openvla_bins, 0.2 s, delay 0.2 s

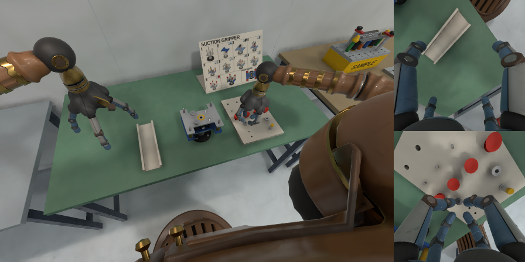R 267 -69 874, 0 55 83, 28 80 -53, 33, tips 0 -26 178, 27 0 179, 0 26 178, -26 0 178. L -354 -34 654, 0 55 83, 30 79 -53, 195, tips 0 110 179, 110 0 179, 0 -110 179, -109 0 179. Camera 770, 0 -55 -83

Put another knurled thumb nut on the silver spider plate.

128 135 138 128 128 128 43 128 128 128 128 128 128 128 128 128 128 128 128 128 128 128 128 128 128 255 128 128 128 128 128 128 128 128 128 128 128 128
